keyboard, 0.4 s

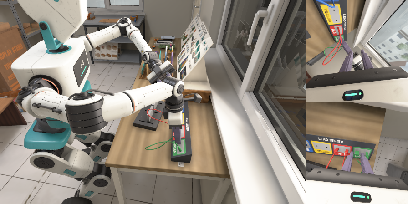R 105 586 512, 15 99 -2, -11 -1 -99, 29. L 97 454 637, 43 31 -85, 79 -59 18, 33. Base. Camera 657, 0 61 79, 100 0 0

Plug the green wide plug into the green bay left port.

R> a13 r21 w8 q2 l3 L> a3 f12 w32 i5 e10 l7
